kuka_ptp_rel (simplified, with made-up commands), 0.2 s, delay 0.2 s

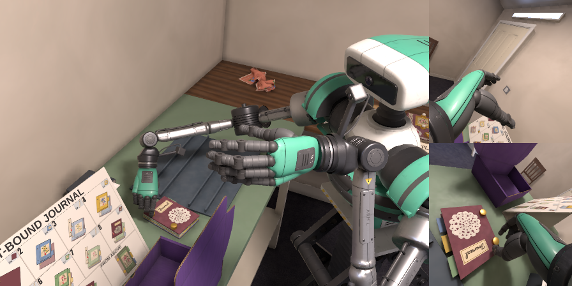R joints 54 39 -43 57 92 -76 -76, 569 -275 52, 1 1 -100, 23 97 1, 15, tips 15 26 124, 15 68 125, 6 44 74, -10 40 66, -21 39 59. L joints 59 30 -7 131 24 -84 99, 500 179 609, 73 -67 -11, -68 -70 -22, 96, tips 15 12 123, 21 -106 124, 4 -106 125, -13 -107 122, -28 -104 102. Torso joints 292. Base. Camera 708 705 979, -27 -79 -56, -96 28 6

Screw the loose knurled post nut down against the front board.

R: PTP_REL {A1 -0.15, A2 0.15, A3 0.04, A4 0.34, A5 0.03, A6 0.05, A7 0.15}
R: GRIP(10.5)
R: SET_thumb({thumb_x 0.3, thumb_y 3.4, thumb_z 0.0})
R: SET_index({index_x -0.3, index_y -2.6, index_z 0.1})
L: PTP_REL {A1 0.04, A2 0.00, A3 -0.01, A4 0.06, A5 -0.01, A6 -0.08, A7 0.03}
